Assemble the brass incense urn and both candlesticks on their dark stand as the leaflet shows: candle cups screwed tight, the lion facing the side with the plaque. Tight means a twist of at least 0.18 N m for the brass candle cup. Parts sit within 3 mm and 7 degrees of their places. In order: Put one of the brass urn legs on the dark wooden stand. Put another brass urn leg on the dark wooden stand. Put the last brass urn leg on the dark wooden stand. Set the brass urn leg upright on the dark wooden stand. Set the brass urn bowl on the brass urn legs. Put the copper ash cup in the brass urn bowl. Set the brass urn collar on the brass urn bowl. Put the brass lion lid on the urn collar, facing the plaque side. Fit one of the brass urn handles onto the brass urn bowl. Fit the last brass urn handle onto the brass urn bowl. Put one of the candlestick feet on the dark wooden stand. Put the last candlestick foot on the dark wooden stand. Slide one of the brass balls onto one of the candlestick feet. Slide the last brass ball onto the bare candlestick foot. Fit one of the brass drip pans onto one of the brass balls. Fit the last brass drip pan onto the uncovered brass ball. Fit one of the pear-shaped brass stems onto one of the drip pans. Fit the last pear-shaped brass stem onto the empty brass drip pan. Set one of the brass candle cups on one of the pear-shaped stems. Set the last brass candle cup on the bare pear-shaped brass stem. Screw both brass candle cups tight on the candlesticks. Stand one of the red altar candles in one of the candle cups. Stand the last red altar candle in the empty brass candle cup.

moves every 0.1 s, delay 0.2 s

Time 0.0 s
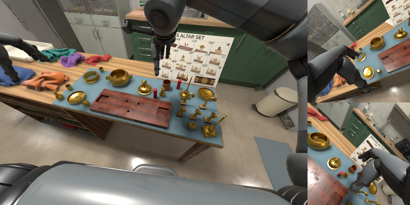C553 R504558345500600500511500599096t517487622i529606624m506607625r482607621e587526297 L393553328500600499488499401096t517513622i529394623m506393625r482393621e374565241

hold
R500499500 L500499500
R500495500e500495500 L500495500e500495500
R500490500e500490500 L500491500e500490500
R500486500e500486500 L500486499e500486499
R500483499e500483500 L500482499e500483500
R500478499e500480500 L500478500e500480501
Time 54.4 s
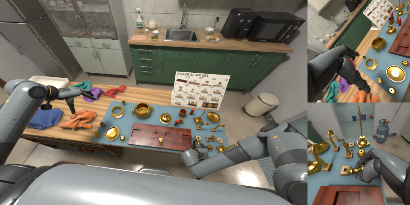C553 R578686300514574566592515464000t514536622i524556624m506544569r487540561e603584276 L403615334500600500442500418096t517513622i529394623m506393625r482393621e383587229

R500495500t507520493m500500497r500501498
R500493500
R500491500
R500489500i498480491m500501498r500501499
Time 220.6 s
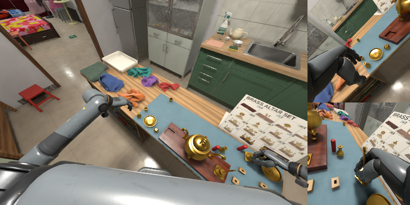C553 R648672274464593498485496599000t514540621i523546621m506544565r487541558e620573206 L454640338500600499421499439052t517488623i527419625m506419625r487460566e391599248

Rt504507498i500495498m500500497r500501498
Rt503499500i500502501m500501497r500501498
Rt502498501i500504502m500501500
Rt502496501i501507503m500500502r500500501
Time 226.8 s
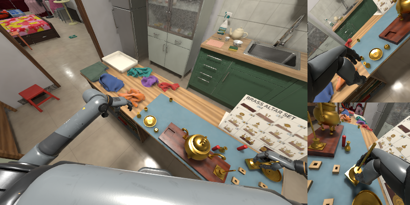C553 R654672270467594489457496590004t513532622i525560624m506544569r487540562e621580219 L454640338500600499421499439052t517488623i527419625m506419625r487460566e391599248

hold
Rm500500497r500501498
hold
R499498500500499500500
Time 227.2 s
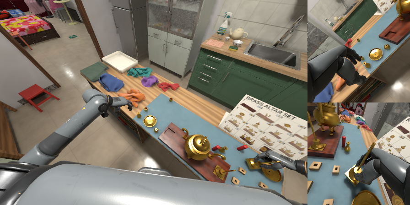C553 R654672270466593489457495590005t514531623i525560624m506544566r487541559e621580219 L454640338500600499421499439052t517488623i527419625m506419625r487460566e390599248

R500494500500497500500m500501498r500501499
R500489501500494500500
R499482502500489499500
R497476504499485499500
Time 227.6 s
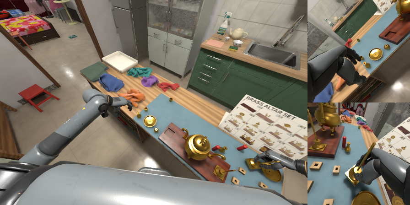C553 R654671270467593487454495589005t514531623i525560624m506545564r487542558e621580219 L454640338500600499421499439052t517488623i527419625m506419625r487460566e390599248

R496473506499483500500
R495473509500481500500t508524492r500501499
R492476513500481500500
R490479517499481500500
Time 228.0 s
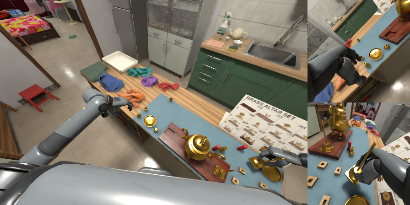C553 R653662272471594480435497576005t514531623i525560624m506545563r487542557e623575222 L454640338500600499421499439052t517488623i527419625m506419625r487460566e391599248

R488483520499481500500
R487486522500481500500e501499519
R485490523500481500500e500501521
R485494524500482499500e499504523
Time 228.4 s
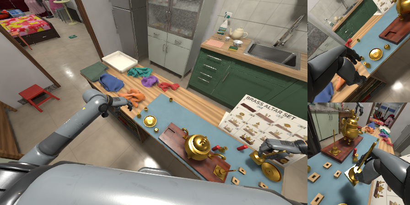C553 R648653281480594471414497550005t515531623i525561624m506545563r486543556e624573229 L454640338500600499421499439052t517488623i527419625m506419625r487460566e390599248

R485497525500482499500e497506525
R484499525500481500500
R484500524500481500500
R484501524500481499500
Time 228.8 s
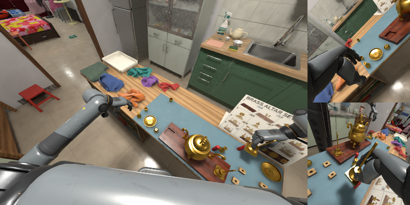C553 R642652291490594467403498524005t516531623i525560624m506545563r486543556e623576239 L454640338499600499421499439052t517488623i527419625m506419625r487460566e390599248

R483501524500481499500
R482500523500482500500
R482500522500482500500
R481501521500481499500
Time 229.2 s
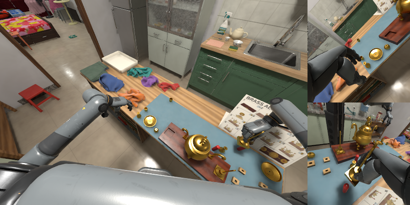C553 R636653300499594466400499499005t516531623i525560624m506545563r486543556e619580251 L454640338499600499421499439052t517488623i527419625m506419625r487460566e390599248

R480501520501481499500t508524491i498475488
R479501520501481499500e491500520
R478501518500481499500e493495521
R477501517500482500500e493495520
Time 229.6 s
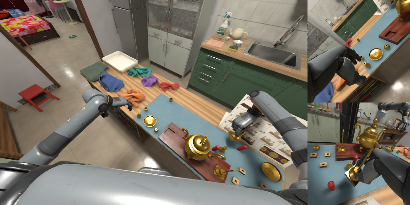C553 R628654309509594468404499471005t516531623i525560624m506545563r486543556e615581260 L454640338499600499421499439052t517488623i527419625m506419625r487460566e390599248

R476502516500482500500i498476489e492497517
R475501515501481500500e492498515
R475501513501481500500e493496514
R474501512501481500500e493497514
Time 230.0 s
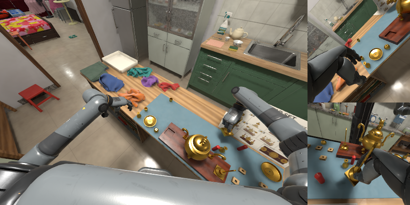C553 R617656318520594473419500442005t517531623i525560624m506545563r486543556e611580268 L454640338500600499421499439052t517488623i527419625m506419625r487460566e390599248

R474501511501482499500e493498513
R473501510500482499500e492496514
R473501509500481500500e491497514
R473502509501481500500e491498514
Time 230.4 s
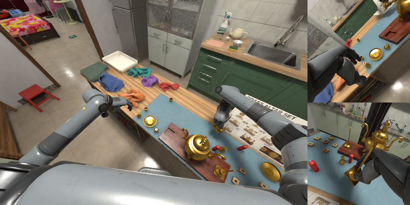C553 R608657323527594479436501423005t517531623i525560624m506545563r486543556e608579274 L454640338500600499421499439052t517488623i527419625m506419625r487460566e391599248

R473502508501481500500e492495513
R473501508501482500500e491496513
R472501507500482500500
R472501506500481500500e489499511
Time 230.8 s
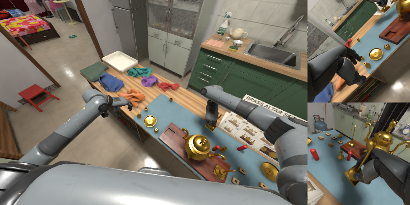C553 R595658328532594490464502407005t517531623i525560624m506545563r486543556e604577280 L454640338500600499421499439052t517488623i527419625m506419625r487460566e391599248

R472501504501481500500e491495512
R473501503501481500500e491496510
R473501501500482501500e491499508
R472501500500482501500
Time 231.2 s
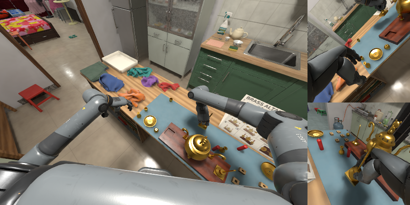C553 R584659330534594499488503401005t517531623i525560624m506545563r486543556e599576285 L454640338500600499421499439052t517488623i527419625m506419625r487460566e391599248

R471501499501481500500t505524491
R472501498501481500500e490494511
R473501496501481500500e490492512
R473501495501482500500
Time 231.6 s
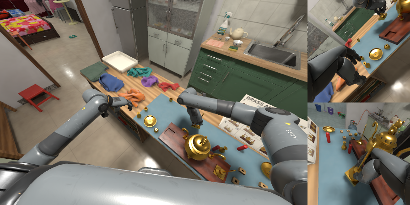C553 R572661330532594509517503401005t517531623i525560624m506545563r486543556e595576288 L454640338500600499421499439052t517488623i527419625m506419625r487460566e391599248

R472501493500482501500
R473501492500481501500
R474501491500481501500
R474501491500481500500
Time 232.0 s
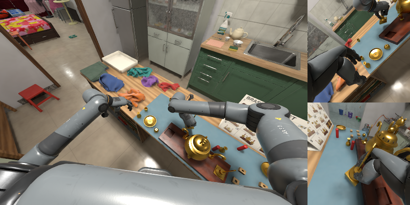C553 R560662329528594518544504410005t516531623i525560624m506545563r486543556e591576291 L454640338500600499421499439052t517488623i527419625m506419625r487460566e391599248

R473501491501481500500e487492511
R474501490501482501500e486490512
R475501490500482501500e487496508
R475502490500481501500
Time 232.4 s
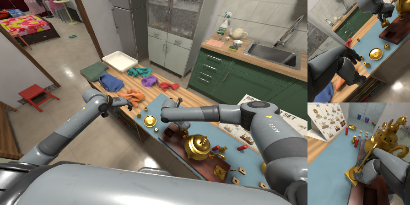C553 R548663325521594526568505427005t516531623i525560624m506545563r486543556e586574295 L454640338500600499421499439052t517488623i527419625m506419625r487460566e391599248

R475502491500481501500
R475503490500482500500
R476505491501483500500
R479506492500485501500
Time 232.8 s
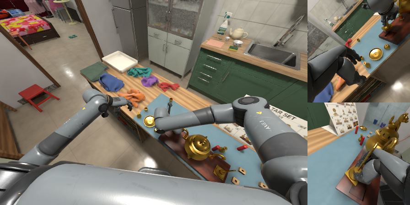C553 R537665322512595530586506449005t516531623i525560624m506545563r486543556e580575297 L454640338500600499421499439052t517488623i527419625m506419625r487460566e391599248

R485506495500490501500
R490505497500494500500
R496502498500497500500
hold
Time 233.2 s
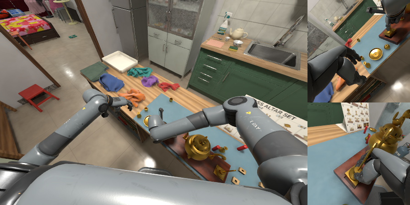C553 R529668319506595532594506466005t516531623i525560624m506545563r486543556e575577298 L454640338500600499421499439052t517488623i527419625m506419625r487460566e391599248

hold
hold
hold
hold
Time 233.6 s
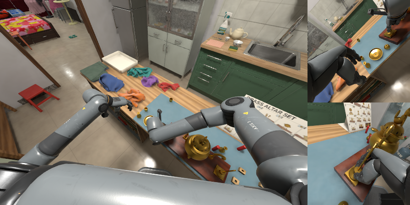C553 R528669319505595532594506468005t516531623i525560624m506545563r486543556e575577298 L454640338500600499421499439052t517488623i527419625m506419625r487460566e391599248

hold
R501499501497500500500
R502499503492499499500
R501500504490498498500
R500502503493499499500
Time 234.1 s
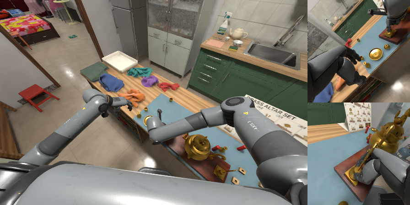C553 R529669319505596527595504468005t516531623i525560624m506545563r486543556e574577298 L454640338500600499421499439052t517488623i527419625m506419625r487460566e391599248

R500503502
R500501502
R500500501502500500500
R500501499504500500500
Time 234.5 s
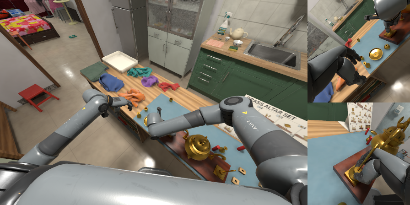C553 R529670320506598520595501469005t516531623i525560624m506545563r486543556e573577298 L454640338500600499421499439052t517488623i527419625m506419625r487460566e391599248

R500503497506500500500
R500504497505500501500
R500505497504500501500
R500499500500500500500
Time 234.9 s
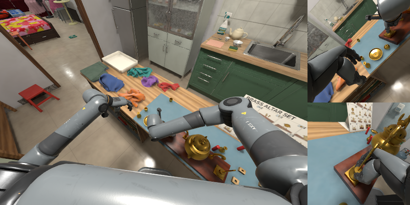C553 R529671320506596527595503469005t516532623i525560624m506545563r486543556e573578298 L454640338500600499421499439052t517488623i527419625m506419625r487460566e391599248

R500496501499500499500
hold
hold
Rt508523491i498475488
